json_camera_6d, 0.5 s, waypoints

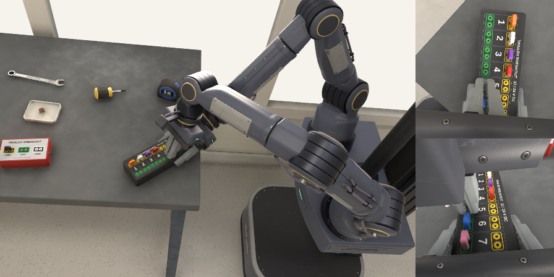R -103 36 1065, -76 65 -4, -61 -68 40, 70. L -99 36 1023, -35 69 63, -61 -68 40, 4. Camera 914, 12 -58 -81
{"right": {"position": [-0.103, 0.036, 1.065], "rotation": [-0.230, -0.328, -0.916, -0.610, -0.685, 0.398], "gripper": 0.070}, "left": {"position": [-0.099, 0.036, 1.023], "rotation": [-0.708, 0.246, -0.662, -0.611, -0.683, 0.400], "gripper": 0.004}}

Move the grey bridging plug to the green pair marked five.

{"right": {"position": [-0.104, 0.039, 1.070], "rotation": [-0.231, -0.328, -0.916, -0.610, -0.685, 0.399], "gripper": 0.060}, "left": {"position": [-0.099, 0.033, 1.017], "rotation": [-0.707, 0.245, -0.664, -0.611, -0.685, 0.398], "gripper": 0.015}}
